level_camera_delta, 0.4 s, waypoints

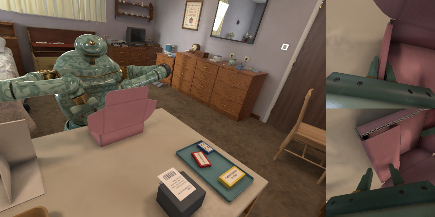R -258 469 681, 50 86 -11, 72 -34 61, 44. L -88 529 826, 33 88 -34, -77 4 -64, 14. Base. Camera 550, 6 45 89, 99 -13 0

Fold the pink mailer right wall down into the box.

R501519498478500525482 L502509499499499497499 B500500500
